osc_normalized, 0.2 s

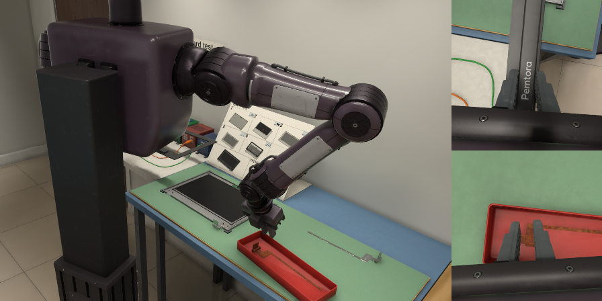R 248 -322 86, 41 -12 -90, -27 -96 1, 16. L 507 285 144, -11 -41 -90, -97 25 0, 21. Base. Camera -702 -593 781, 83 37 -41, 42 -90 5

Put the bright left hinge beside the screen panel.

[0.069, -0.156, 0.039, 0.003, 0.024, 0.216, 0.39, 0.000, 0.000, 0.000, 0.000, 0.000, 0.000, 0.99, 0.000, 0.000, 0.000]
